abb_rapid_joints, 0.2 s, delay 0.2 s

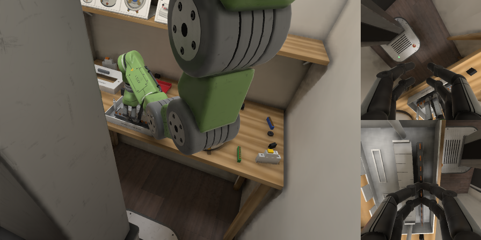R joints -48 2 38 56 142 118 8, 377 136 823, -2 1 -100, -100 -1 2, 0, tips 18 -5 146, 18 7 146, -18 7 147, -18 -6 147. L joints -4 -63 38 132 128 137 5, 196 190 918, 0 0 -100, 60 80 0, 24, tips 18 20 147, 18 -20 147, -18 -20 147, -18 20 147. Torso joints 770. Base. Camera -193 -233 1442, 70 20 -68, 35 -93 8
T_ROB_R: MoveAbsJ [-47.5,1.7,37.9,55.8,141.7,117.8,7.6], vmax, fine, tool0;
T_ROB_R: g_MoveTo 0.0;
T_ROB_R: Set_thumb [18.4,-4.8,146.3];
T_ROB_R: Set_index [18.4,7.3,146.3];
T_ROB_R: Set_middle [-18.4,7.1,146.9];
T_ROB_R: Set_ring [-18.4,-5.9,146.6];
T_ROB_L: MoveAbsJ [-4.2,-62.9,38.2,132.2,128.1,137.0,5.4], vmax, fine, tool0;
T_ROB_L: g_MoveTo 24.1;
T_ROB_L: Set_thumb [18.4,20.2,146.5];
T_ROB_L: Set_index [18.4,-19.9,146.6];
T_ROB_L: Set_middle [-18.4,-19.9,146.6];
T_ROB_L: Set_ring [-18.4,20.1,146.5];
Set_torso [770.4];
Set_base [0.0,0.0,0.0];

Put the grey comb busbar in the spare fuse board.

T_ROB_R: MoveAbsJ [-47.3,2.6,36.2,55.0,143.0,116.0,8.9], vmax, fine, tool0;
T_ROB_R: Set_thumb [18.4,14.2,136.3];
T_ROB_R: Set_index [18.4,-25.7,122.3];
T_ROB_R: Set_middle [-18.4,-26.2,126.0];
T_ROB_R: Set_ring [-18.4,26.0,126.0];
T_ROB_L: MoveAbsJ [-4.3,-62.9,38.2,132.2,128.1,137.0,5.4], vmax, fine, tool0;
T_ROB_L: g_MoveTo 24.2;
T_ROB_L: Set_thumb [18.4,20.0,145.9];
T_ROB_L: Set_index [18.4,-20.3,146.7];
T_ROB_L: Set_middle [-18.4,-20.3,146.7];
T_ROB_L: Set_ring [-18.4,20.5,146.6];
Set_base [-0.1,0.2,0.0];
